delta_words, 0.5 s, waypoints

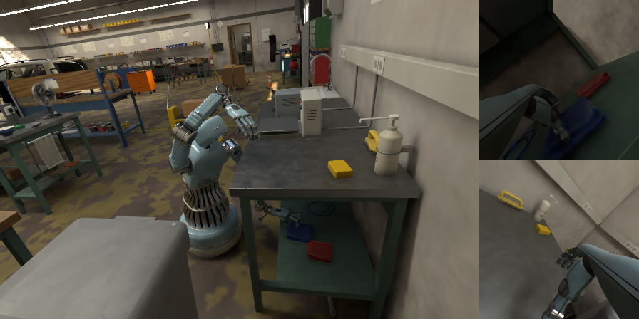R -13 408 1114, 0 100 0, 57 0 -82, 108, tips 16 23 126, 25 155 127, 7 155 127, -11 156 122, -28 156 103. L 212 1126 1226, 34 93 -13, -86 37 35, 48, tips 16 -57 127, 25 -121 127, 6 -122 127, -11 -122 122, -28 -125 106. Camera 1417, -5 44 90, 99 12 0

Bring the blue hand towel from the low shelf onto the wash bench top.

R right 0 L right 13 near 30 tipaway 5 tipleft 13 open 1t500501500i500500500m500500500r500500500l500500500
